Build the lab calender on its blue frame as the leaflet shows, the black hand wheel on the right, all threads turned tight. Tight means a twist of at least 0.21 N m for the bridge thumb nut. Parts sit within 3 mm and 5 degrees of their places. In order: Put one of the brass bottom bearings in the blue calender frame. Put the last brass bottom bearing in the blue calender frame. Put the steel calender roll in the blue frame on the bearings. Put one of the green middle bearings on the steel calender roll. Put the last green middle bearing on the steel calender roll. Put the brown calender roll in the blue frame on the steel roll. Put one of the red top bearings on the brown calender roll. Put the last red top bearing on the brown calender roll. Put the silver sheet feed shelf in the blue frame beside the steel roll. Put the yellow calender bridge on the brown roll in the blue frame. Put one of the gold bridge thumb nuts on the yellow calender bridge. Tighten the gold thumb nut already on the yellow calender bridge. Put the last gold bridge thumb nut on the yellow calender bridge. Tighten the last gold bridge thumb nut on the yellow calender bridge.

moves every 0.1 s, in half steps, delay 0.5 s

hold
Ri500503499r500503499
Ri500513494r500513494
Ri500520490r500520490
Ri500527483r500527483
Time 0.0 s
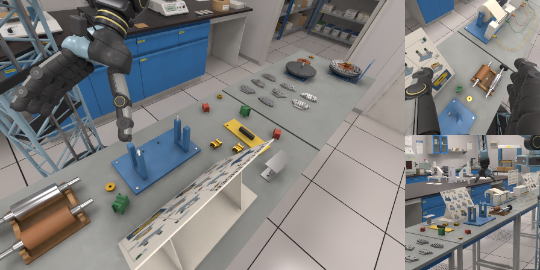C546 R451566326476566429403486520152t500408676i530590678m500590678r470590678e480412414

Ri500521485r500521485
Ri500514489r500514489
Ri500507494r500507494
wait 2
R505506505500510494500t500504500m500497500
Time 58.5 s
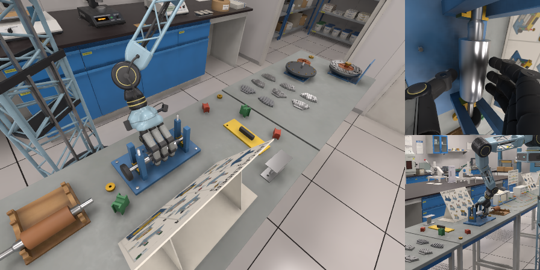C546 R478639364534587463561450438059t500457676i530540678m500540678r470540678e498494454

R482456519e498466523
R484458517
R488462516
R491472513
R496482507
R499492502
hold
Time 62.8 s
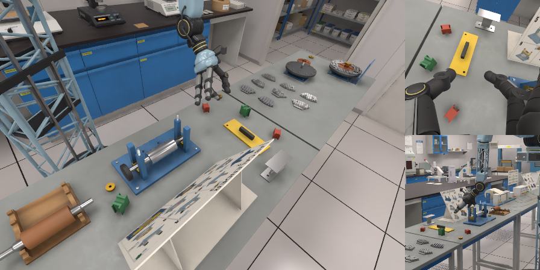C546 R537612428551571451437491422055t500456676i530625657m500534678r470623658e489448474

R569542542504516501500
R556536533504512501500r500503497
R539532525502508501500
R525522516502504499500
R514516507502502499500
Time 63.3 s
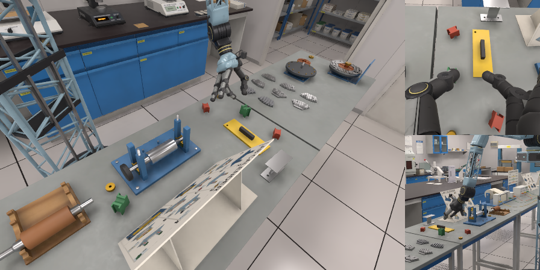C546 R558622443537573443419496442045t500462676i530625657m500530677r470623659e493460470

R507508504
hold
hold
hold
R500512500500498500500t500504500m500497500r500502498
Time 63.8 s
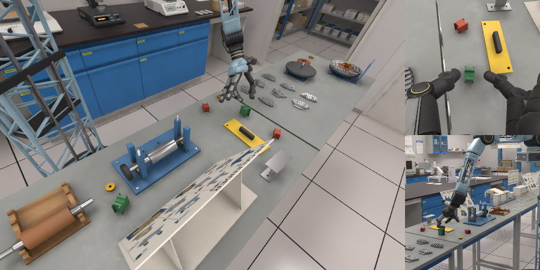C546 R570630450531575441414496449046t500464676i530625656m500533678r470622659e496477464

R500528500500496500500t500505499i500498502m500492499
R498540501t500502500i500499500m500499500
R500542500t500503499i500499500m500496499
R498538501502498499500t500501500i500501499m500501500r500505496
R499530498m500499500r500504497
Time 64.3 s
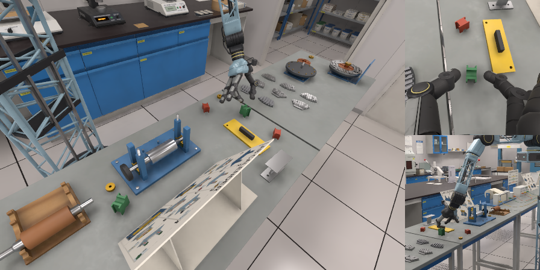C546 R570631450531575442414496449046t500464676i530625656m500533678r470622659e497479463

R500518500t500504500m500496500
R500512500t500508500m500493500
Rt500510500m500490500
Rt500502500i500499501m500497500
Rt500509497i500495504m500485495r500498502
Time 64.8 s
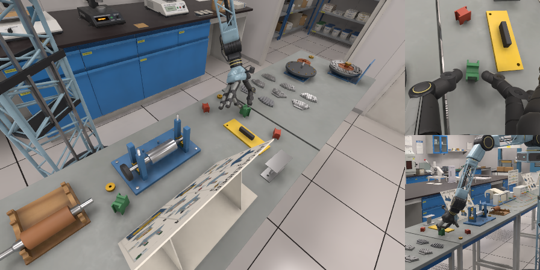C546 R570640450532576443415496447037t500468676i530625657m500529677r470623658e496487463

Rt500518493i500493506m500471487r500495504
Rt500524489i500492506m500465482r500491507
Ri500492506r500492507
R498498499t500522491i500492506m500468484r500492506
R495484495t500519493i500492505m500472487r500492505
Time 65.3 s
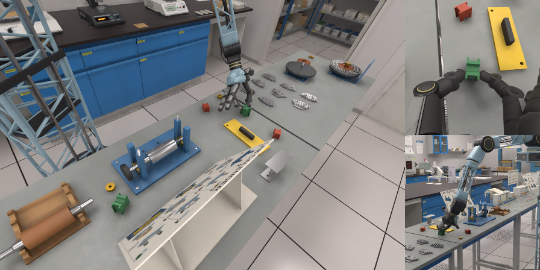C546 R570643450532576443415496447025t500474676i530624657m500523678r470624658e496490463

R487468489t500516495i500492505m500475490r500492505
R474450478500498500500t500514495i500492505m500477491r500492505e501430512
R458442465500496500500t500514496i500492505m500479492r500492505
R442434453500496500500t500513496i500492505m500481493r500493504
R431434441501494502500t500512496i500491504
